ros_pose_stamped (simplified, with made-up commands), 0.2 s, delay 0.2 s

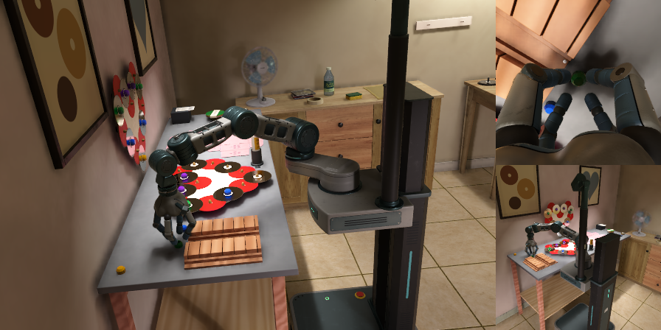R 638 154 37, 0 0 -100, 98 -18 0, 37, tips 0 -28 158, 29 0 158, 0 28 157, -28 0 158. Base. Camera 390 1329 793, -1 -91 -41, -100 5 -9
pose: {position: {x: 0.6383, y: 0.1537, z: 0.0366}, orientation: {x: -0.767, y: -0.641, z: 0.002, w: 0.000}}
gripper: {position: 0.0374}
thumb: {thumb_x: 0.0000, thumb_y: -0.0282, thumb_z: 0.1578}
index: {index_x: 0.0287, index_y: 0.0000, index_z: 0.1577}
middle: {middle_x: 0.0000, middle_y: 0.0282, middle_z: 0.1572}
ring: {ring_x: -0.0283, ring_y: 0.0000, ring_z: 0.1576}
base: {forward: 0.0000, left: 0.0000, turn_left: 0.000}

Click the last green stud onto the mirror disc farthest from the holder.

pose: {position: {x: 0.6384, y: 0.1533, z: 0.0302}, orientation: {x: -0.768, y: -0.641, z: 0.001, w: 0.001}}
gripper: {position: 0.0375}
thumb: {thumb_x: 0.0000, thumb_y: -0.0276, thumb_z: 0.1570}
index: {index_x: 0.0287, index_y: 0.0000, index_z: 0.1578}
middle: {middle_x: 0.0000, middle_y: 0.0279, middle_z: 0.1572}
ring: {ring_x: -0.0278, ring_y: 0.0000, ring_z: 0.1577}
base: {forward: 0.0002, left: 0.0000, turn_left: 0.000}
